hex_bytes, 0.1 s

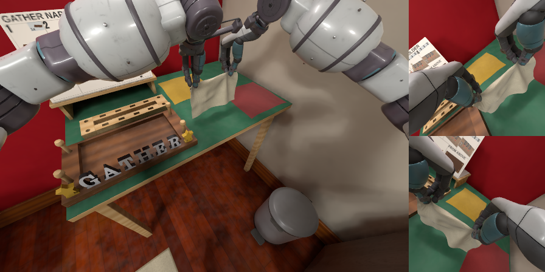R 106 271 602, 0 100 -1, -62 1 79, 0, tips 24 52 153, 29 70 153, 8 63 155. L -37 272 510, 0 100 0, 39 0 -92, 0, tips 23 -54 153, 31 -72 155, 6 -65 152. Base. Camera 458, 0 75 67, 100 0 0

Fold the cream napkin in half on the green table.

7FA81C80C800800800FFF8008008008008008008008008007F97EF800800800800FF3800800800800800800800800800800800800
